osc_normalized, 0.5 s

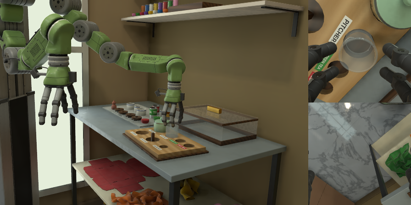R 323 -374 209, 0 0 -100, 0 100 0, 126, tips 18 -74 147, 18 74 147, -18 74 147, -18 -74 147. L 630 88 91, 0 0 -100, 32 95 0, 58, tips 19 37 146, 18 -37 146, -18 -37 146, -18 37 147. Base. Camera 737 -1198 429, -15 97 -19, 99 16 3

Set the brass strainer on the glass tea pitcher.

[0.000, 0.000, 0.000, 0.000, 0.000, 0.000, -1.00, 0.000, 0.000, 0.000, 0.000, 0.000, 0.000, 0.000, 0.000, 0.000, 0.000, 0.000, 0.000, -0.082, 0.538, 0.287, 0.013, -0.004, -0.073, 0.08, 0.000, 0.000, 0.000, 0.000, 0.000, 0.000, 0.000, 0.000, 0.000, 0.000, 0.000, 0.000, 0.000, 0.000, 0.000]
